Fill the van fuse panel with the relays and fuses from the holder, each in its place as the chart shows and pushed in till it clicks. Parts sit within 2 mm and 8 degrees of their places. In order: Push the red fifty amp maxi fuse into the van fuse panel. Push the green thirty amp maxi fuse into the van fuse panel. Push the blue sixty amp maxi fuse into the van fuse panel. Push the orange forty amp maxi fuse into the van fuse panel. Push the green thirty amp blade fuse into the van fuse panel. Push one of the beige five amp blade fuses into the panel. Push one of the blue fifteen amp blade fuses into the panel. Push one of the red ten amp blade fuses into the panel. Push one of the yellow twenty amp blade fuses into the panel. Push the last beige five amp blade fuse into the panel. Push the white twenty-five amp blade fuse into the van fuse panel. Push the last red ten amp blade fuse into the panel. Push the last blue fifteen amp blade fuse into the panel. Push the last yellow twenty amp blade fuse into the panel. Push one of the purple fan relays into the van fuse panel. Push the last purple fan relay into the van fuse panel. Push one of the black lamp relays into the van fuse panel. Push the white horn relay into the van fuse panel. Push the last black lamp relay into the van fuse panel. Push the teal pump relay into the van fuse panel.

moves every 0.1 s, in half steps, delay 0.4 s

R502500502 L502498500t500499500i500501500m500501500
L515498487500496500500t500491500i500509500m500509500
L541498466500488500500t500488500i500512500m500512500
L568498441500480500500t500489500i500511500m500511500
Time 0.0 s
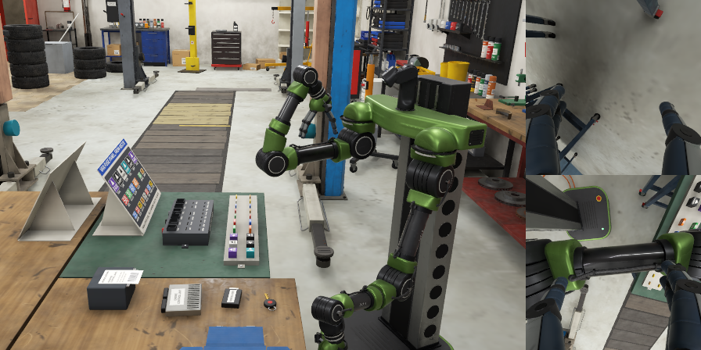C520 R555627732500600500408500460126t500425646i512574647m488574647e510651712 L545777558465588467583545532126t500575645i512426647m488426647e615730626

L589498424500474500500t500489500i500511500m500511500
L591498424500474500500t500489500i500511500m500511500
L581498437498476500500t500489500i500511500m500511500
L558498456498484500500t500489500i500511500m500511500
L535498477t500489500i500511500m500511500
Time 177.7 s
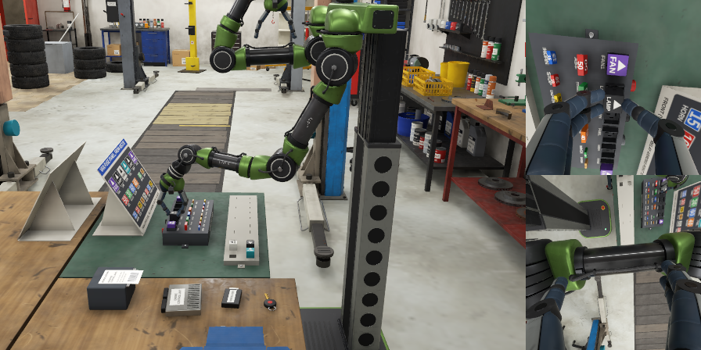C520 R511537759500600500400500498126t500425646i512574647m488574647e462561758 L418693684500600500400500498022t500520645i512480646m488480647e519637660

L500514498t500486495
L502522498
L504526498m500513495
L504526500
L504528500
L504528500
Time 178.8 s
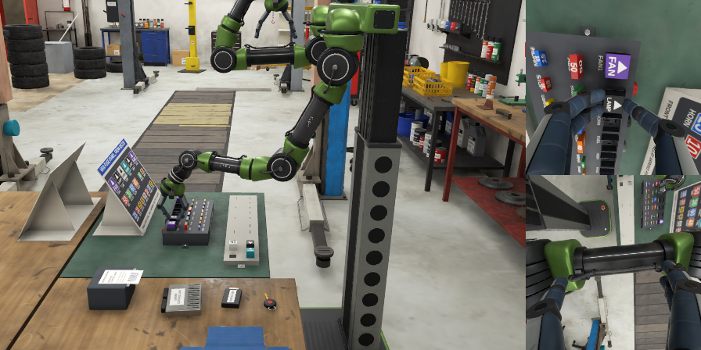C520 R511537759500600500400500498126t500425646i512574647m488574647e462561758 L418698684499600500400499499022t500520645i512481646m488481646e519637660

L504494500i500517495
L504494500i500517494
L504494500
Li500516494
Lt500480492m500516494
hold
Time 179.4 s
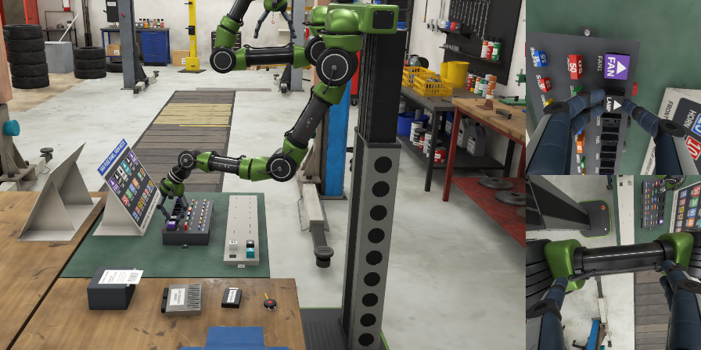C520 R511537759500600500400500498126t500425646i512574647m488574647e462561758 L418698684500600500400500499022t500520644i512480646m488481646e519637660

Lt500481493i500515495
Lt500490497i500508498m500508498
L502498500t500499500i500501500m500500501
L502492500t500501500i500499500m500498500
L504480500t500502500i500497500m500497500
L518468490498500500500t500503499i500496499m500496499
L549460473494500500500
L581466454492500500500t500503500i500497500m500497500
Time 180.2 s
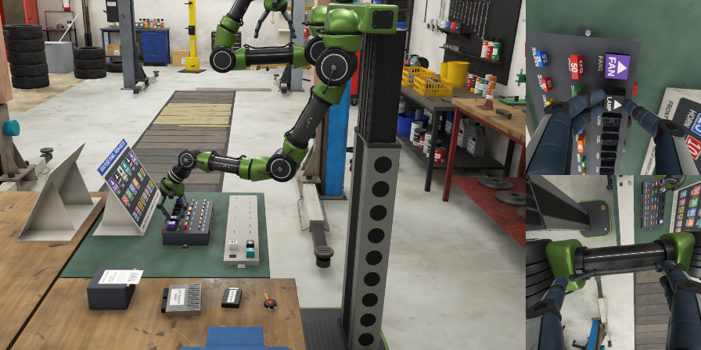C520 R511537759500600500400500498126t500425646i512574647m488574647e462561758 L418697684500600500400500499024t500521645i512480646m488480647e519637660

L607476438488500500500m500498500
L622490431488500500500t500502501i500498501
L626500429486498500500m500499500
L628510427486498498500m500499500
L628514427486498498500t500501500
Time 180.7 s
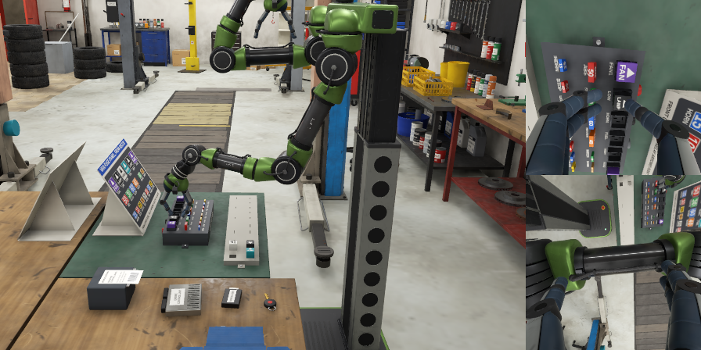C520 R511537759500600500400500498126t500425646i512574647m488574647e462561758 L424692681500600498400500499032t500525644i512476646m488476646e526639659

L628520429486498498500
L626524429486500500500
L620530433486500500500
L607534440488500500500
L583538454
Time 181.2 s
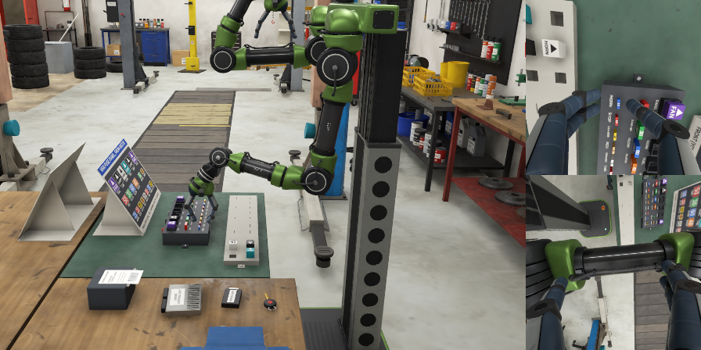C520 R511537759500600500400500498126t500425646i512574647m488574647e462561758 L449692666500599489400499498035t500526645i512474647m488474646e550645651

L555540469494498498500
L530540483
L514534492
L508526498
L504514500
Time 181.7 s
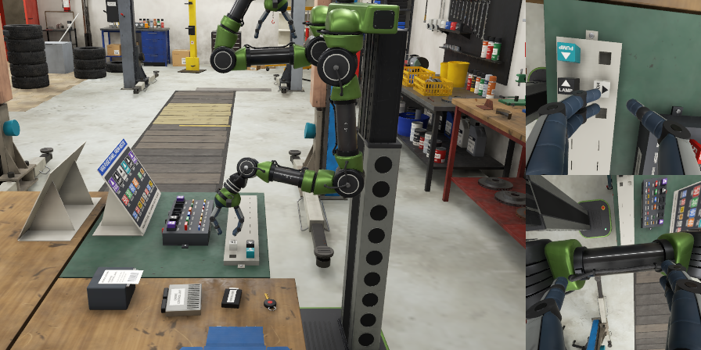C520 R511537759500600500400500498126t500425646i512574647m488574647e462561758 L472698653500598481400499498036t500527645i512474647m488474646e574644646

hold
hold
hold
hold
L502502500t500496500i500505500m500504500
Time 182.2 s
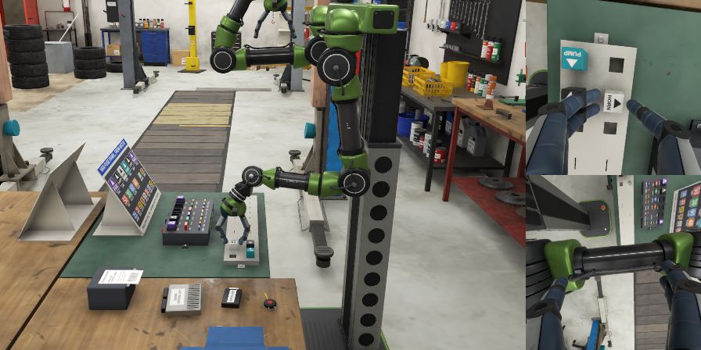C520 R511537759500600500400500498126t500425646i512574647m488574647e462561758 L476704651501598479400500497036t500527645i512474647m488474646e577643645

L502504500500502502500t500495500
L502504500i500505500m500504500
Lt500495500i500505500m500504500
L502500500500500500500t500496500i500504500m500504500
L502496500t500497499i500503499m500502500
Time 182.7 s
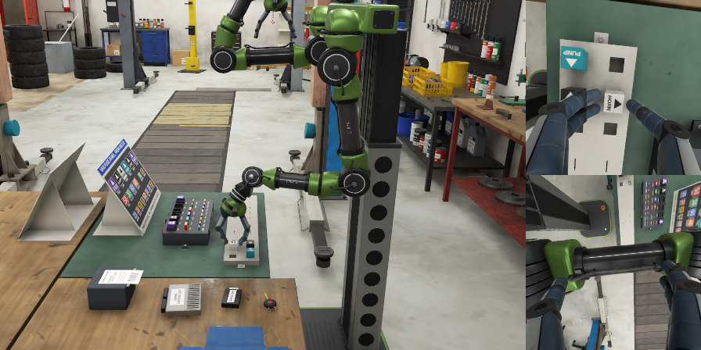C520 R511537759500600500400500498126t500425646i512574647m488574647e462561758 L476705651501598479400500497033t500526645i512476647m488476646e577643645

L500480502t500489496i500510497m500508498
L494460506t500481492i500515494m500514495
L471442523i500515494
L447434545i500516494m500515495
L423438564m500514495
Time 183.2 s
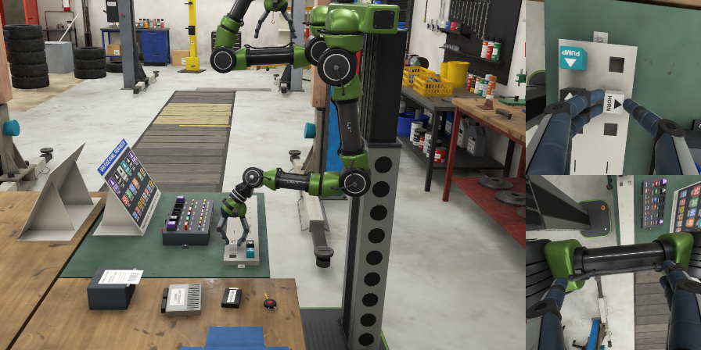C520 R511537759500600500400500498126t500425646i512574647m488574647e462561758 L476705651500598479400500498025t500522645i512480647m488479647e578643645

L408448574
L400458580
L396464584
L396470586
L396474586
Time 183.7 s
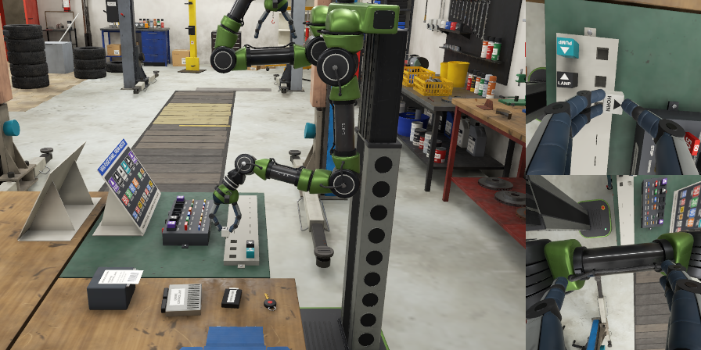C520 R511537759500600500400500498126t500425646i512574647m488574647e462561758 L467694658500598479400500498022t500520644i512481647m488480646e570645646

L398480586
L396484586
L396490584
L398496582
L410504574
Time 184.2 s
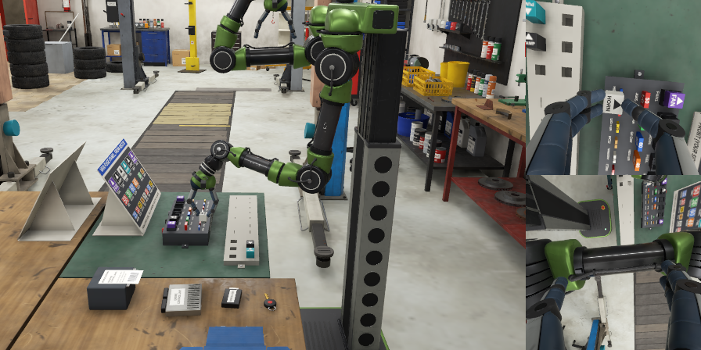C520 R511537759500600500400500498126t500425646i512574647m488574647e462561758 L445688675501598479400500498022t500520644i512481647m488480646e545645654

L425512562
L447520545
L465524529
L484526514
L494522506
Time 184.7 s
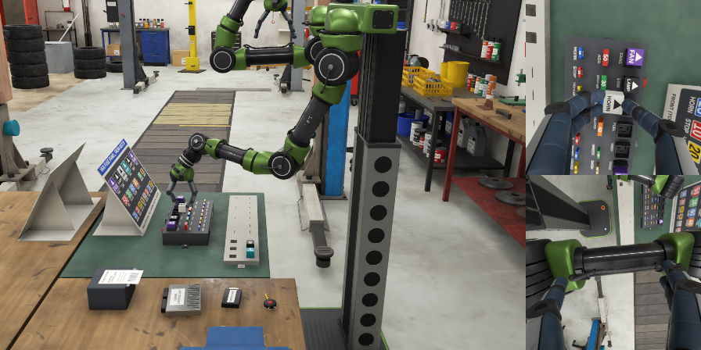C520 R511537759500600500400500498126t500425646i512574647m488574647e462561758 L424687692501598479400500498022t500520644i512481647m488480646e522637666

L500516500
hold
hold
hold
hold
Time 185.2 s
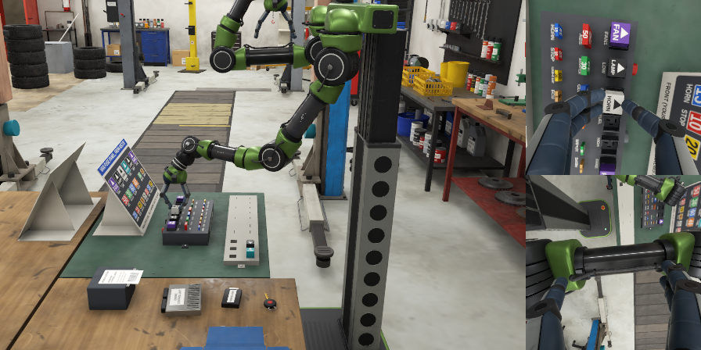C520 R511537759500600500400500498126t500425646i512574647m488574647e462561758 L418692697500598479400500498022t500520644i512481647m488480646e513632671

hold
L502498498
L502498496
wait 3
L502502498500498500500t500483494i500516494m500515494
L500506498500494500500
L500514498
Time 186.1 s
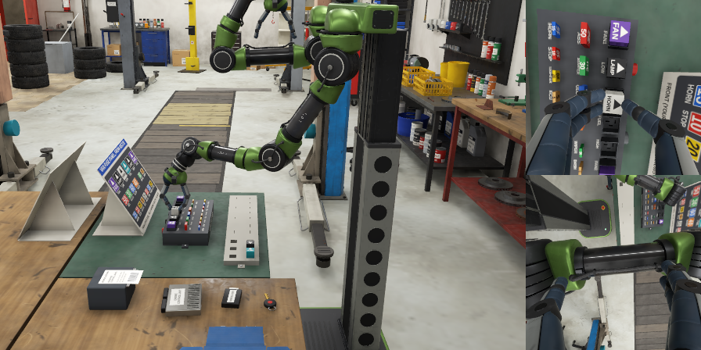C520 R511537759500600500400500498126t500425646i512574647m488574647e462561758 L418693697500598479400500498022t500520644i512481647m488480646e513632671

L500520500
L502524500
L504526498
L504526498
L506528498t500482493i500516495m500515495
hold
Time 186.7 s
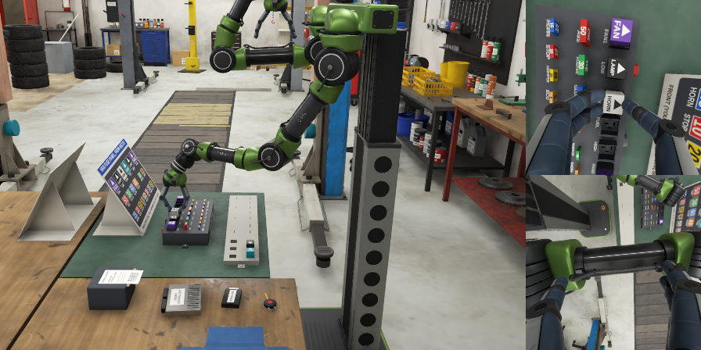C520 R511537759500600500400500498126t500425646i512574647m488574647e462561758 L418695697501598479400500495022t500520645i512481646m488481646e513631671

Lt500480492i500517494m500516494
L504512498
L504506498t500479491m500516495
L504498498
L504494498i500518494
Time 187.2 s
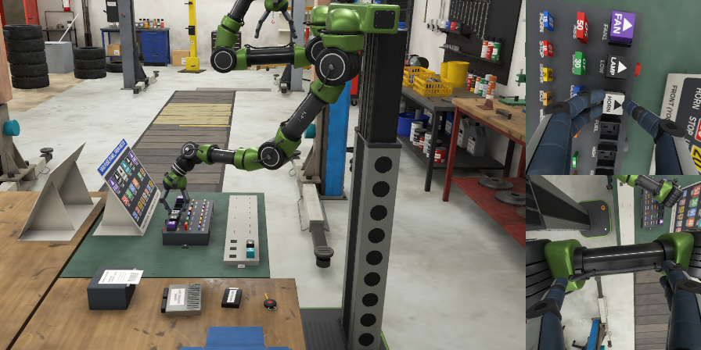C520 R511537759500600500400500498126t500425646i512574647m488574647e462561758 L418698697500598479400499495022t500520644i512481646m488481645e512630672

L504494498
L504494498
hold
hold
hold
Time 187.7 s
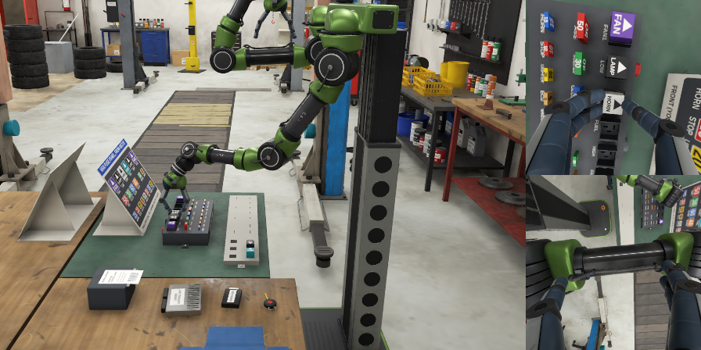C520 R510537759500600500400500498126t500425646i512574647m488574647e462561758 L418697697501598479400500495022t500520644i512481646m488480646e512631672

Lt500480492i500517494
L502496498t500490497i500509498m500508498
L502498498t500500499i500501500m500501500
L502492498t500501500i500499500m500499500
L504480498t500502500i500497500m500497500
L514470490502492500500t500503500i500496500m500496500
L537466477502480502500
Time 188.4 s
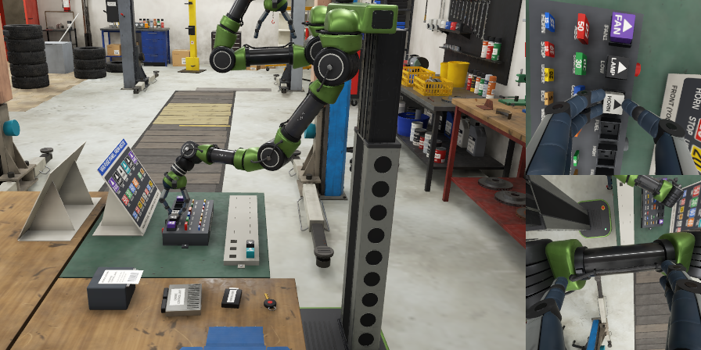C520 R511537759500600500400500498126t500425646i512574647m488574647e462561758 L418697697501598479400500495023t500520645i512480647m488480646e512631672

L557472463504466504500t500503500i500496500
L575480454504456504500m500498500
L581488448504452504500t500502501
L585494446504450504500
L585498446504450504500
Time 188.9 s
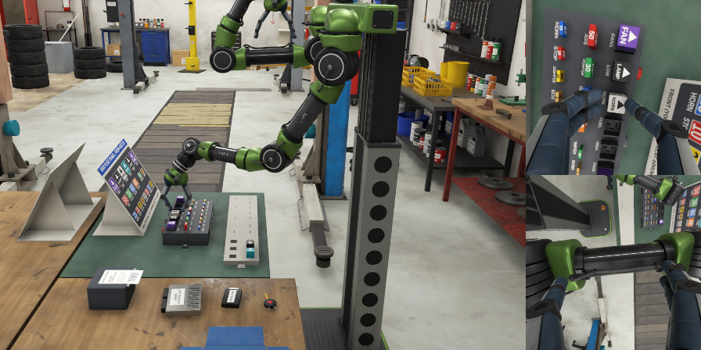C520 R511537759500600500400500498126t500425646i512574647m488574647e462561758 L421693695501598480401499489031t500524645i512476647m488476646e514632671

L585500446506448506500
L583502446504448506500
L583502446504448504500
L585504448504450504500
L585504446506450504500
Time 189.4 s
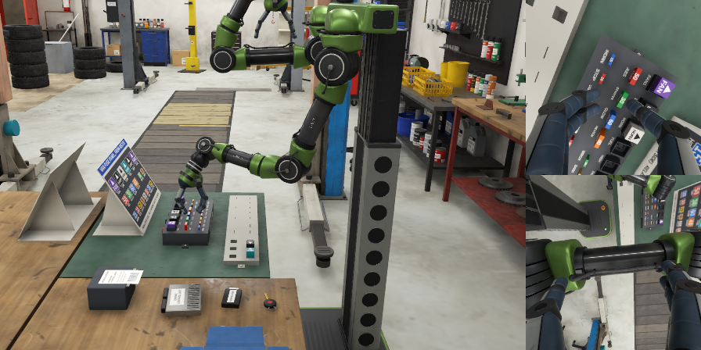C520 R511537759500600500400500498126t500425646i512574647m488574647e462561758 L437691685504599485410497457035t500527646i512474647m488474646e528639664

L585506448506450504500
L585508446504450504500
L585510446504448504500
L585510446504448504500
L585510448504450504500
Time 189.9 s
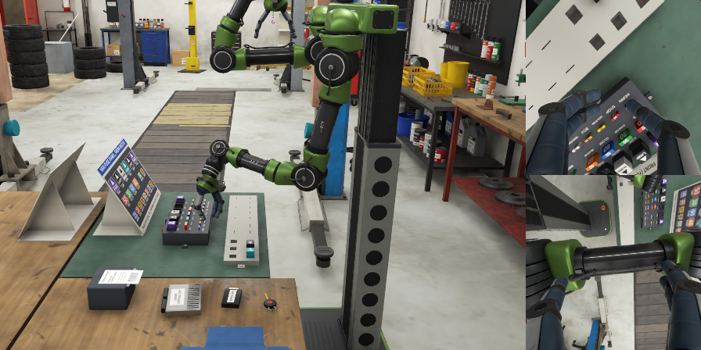C520 R511537759500600500400500498126t500425646i512574647m488574647e462561758 L454692674504599490431496427035t500527646i512474647m488474646e541644657

L585512448504450504500
L583516448504450504500
L583518448506450504500
L577520452504454504500
L569520458504460504500
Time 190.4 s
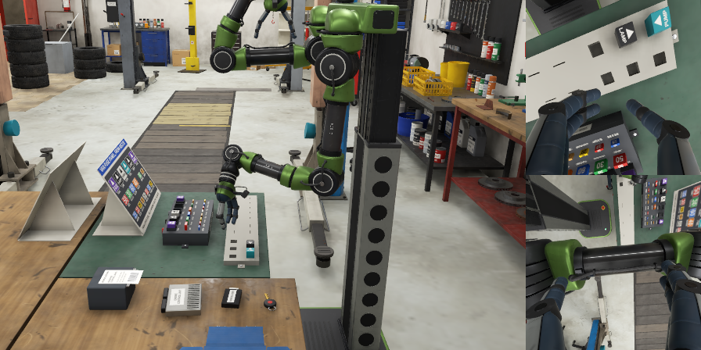C520 R511537759500600500400500498126t500425646i512574647m488574647e462561758 L471694663503600495462497408035t500527646i512474647m488474646e555646651

L555524467502468504500
L541530477502478502500
L524532485502486500500
L512532492
L506524496
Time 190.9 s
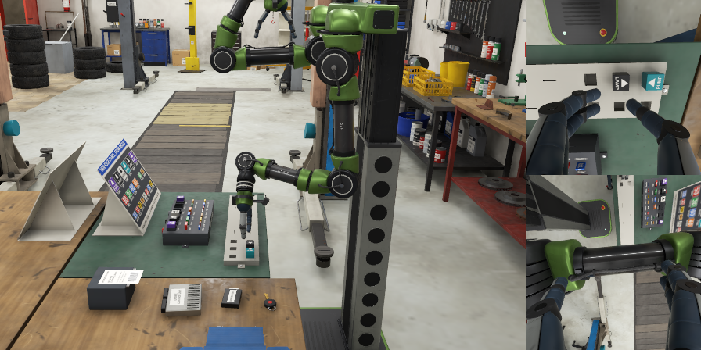C520 R511537759500600500400500498126t500425646i512574647m488574647e462561758 L487698653501600499494499400035t500527646i512474647m488474646e569645646

L504514500
L502506500
hold
hold
hold
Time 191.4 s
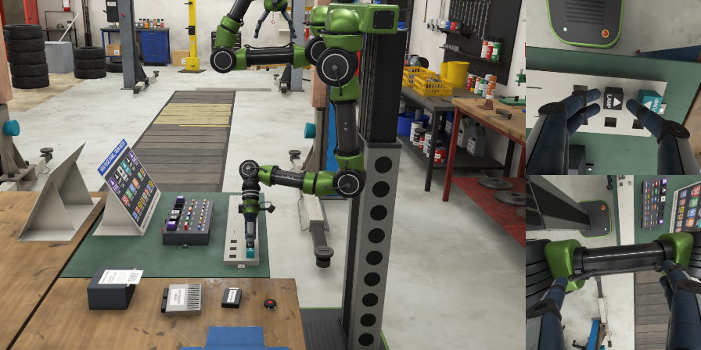C520 R511537759500600500400500498126t500425646i512574647m488574647e462561758 L491704651500600501502501400035t500527646i512474647m488474646e573644645

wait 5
L500502502t500495500i500506500m500505500
L500504502498500502500
L500504502t500495500
Lt500495500i500505500m500505500
L502502500500500500500t500495498i500504498m500503499
L502498500t500487495i500510496m500509497
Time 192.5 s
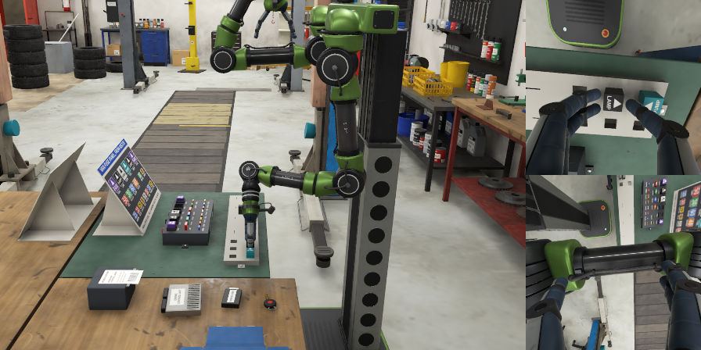C520 R511537759500600500400500498126t500425646i512574647m488574647e462561758 L490705651500600500502500400032t500525646i512476647m488476646e573644645

L498480504500502500500t500480491i500515494m500514495
L492460510500506500500t500482493
L469448531500518500500t500482493i500516495m500515495
L449448551500532500500i500517494m500516494
L430454568500542500500
L424462574500548500500
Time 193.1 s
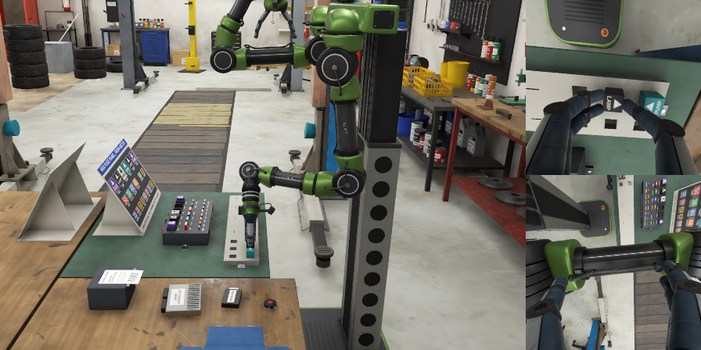C520 R511537759500600500400500498126t500425646i512574647m488574647e462561758 L490705651500600500502500400023t500520645i512480646m488480646e573644645

L422470578500550500500
L422474578500550500500
L422478578500550500500
L422480578502550500500
L422482578502550500500
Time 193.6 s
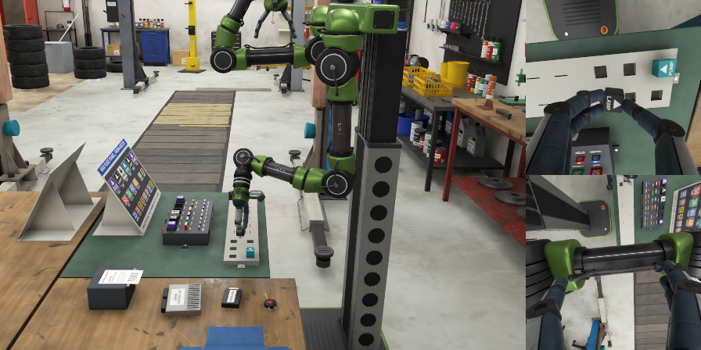C520 R511537759500600500400500498126t500425646i512574647m488574647e462561758 L480695661500600499481499402022t500519644i512480646m488480646e564645647

L420482578502550502500
L420484578500550502500
L420486578500550502500
L422488578500550502500
L422488576502550502500
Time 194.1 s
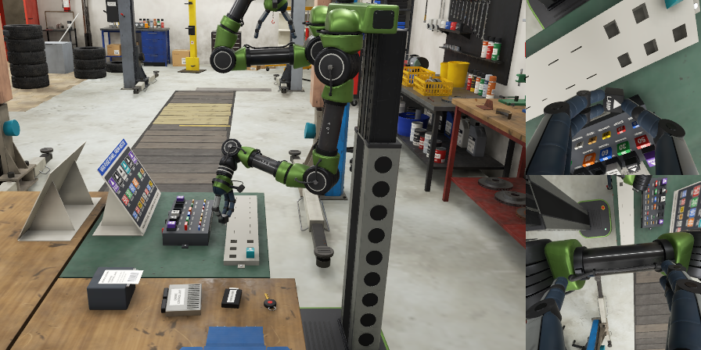C520 R511537759500600500400500498126t500425646i512574647m488574647e462561758 L464691677501600499447500415022t500519644i512480646m488480646e549645654

L422490576502550500500
L422490576502550500500
L422492578502550502500
L422494576502550502500
L422498576502550502500
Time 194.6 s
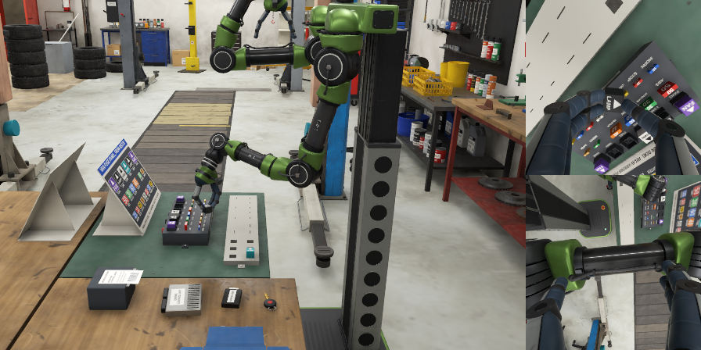C520 R511537759500600500400500498126t500425646i512574647m488574647e462561758 L447688694500600499421500439022t500519644i512480646m488480646e536642662

L424500572500548502500
L433504565500542502500
L443508555502536502500
L457514543502528500500
L469518531502522500500
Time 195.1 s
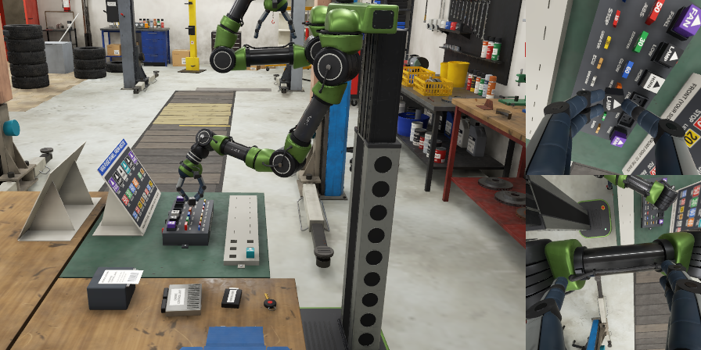C520 R511537759500600500400500498126t500425646i512574647m488574647e462561758 L430687709500600499405500470022t500519644i512480646m488480646e522636671

L484522518
L494522508
L500516500
hold
hold
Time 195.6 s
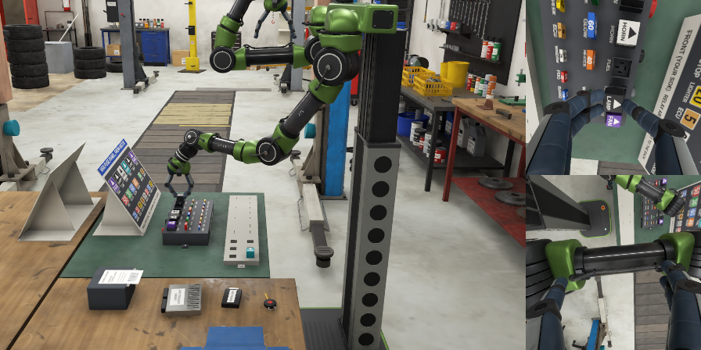C520 R511537760500600500400500498126t500425646i512574647m488574647e462561758 L419690721501600499400500495022t500519644i512480646m488480646e510628678

hold
hold
hold
hold
hold
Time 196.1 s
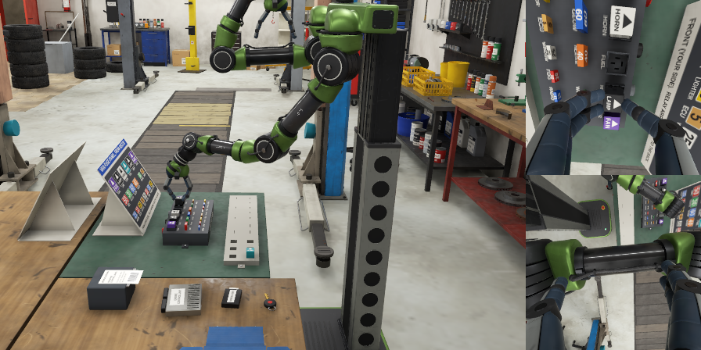C520 R511537759500600500400500498126t500425646i512574647m488574647e462561758 L418693722500600500400500498022t500519644i512480646m488480646e509627678

hold
L502500498500502502500
L502506498
L502514498
L504522498500502500500
L504524498
L504526498
L506528498
L506528498
Lt500481493i500517494m500516494
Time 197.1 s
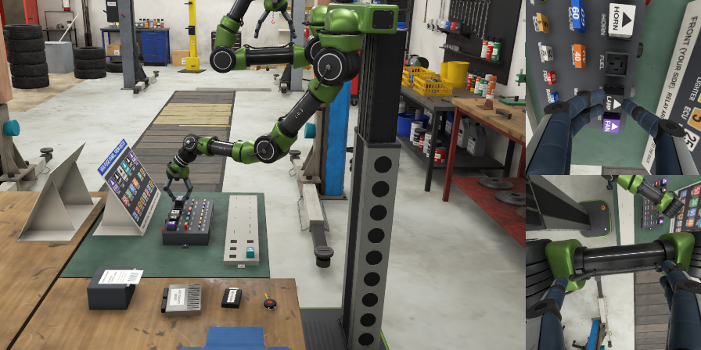C520 R511537759500600500400500498126t500425646i512574647m488574647e462561758 L417695722499600499400499499022t500520644i512480646m488480646e509627678

hold
L506512498t500480492i500517494m500516494
L506504498t500478491m500516495
L504498498
L504494498
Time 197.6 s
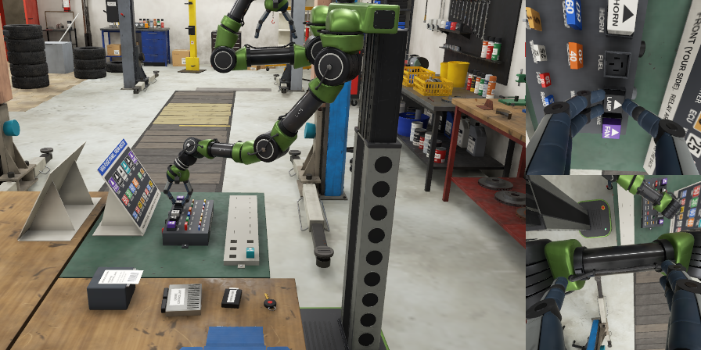C520 R511537759500600500400500498126t500425646i512574647m488574647e462561758 L417698722499600500400499499022t500520644i512481646m488481645e508626679

L504492498
hold
hold
hold
L504496498t500484494i500513496m500512496
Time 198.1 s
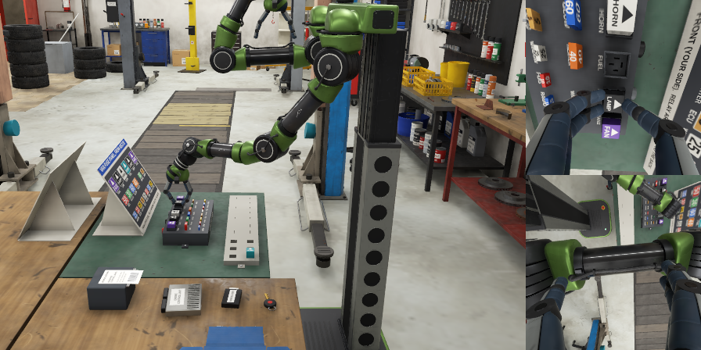C520 R511537759500600500400500498126t500425646i512574647m488574647e462561758 L417697722500600499400500499022t500520644i512481646m488481645e509626679

Lt500494498i500505499m500504499
L504488498t500501500i500499500m500499500
L504478498502500502500t500502500i500498500m500498500
L504468494504502512500t500502500i500496500m500496500
L506466486508502522500t500502500
L511472476507506534500t500503500i500496500m500496500
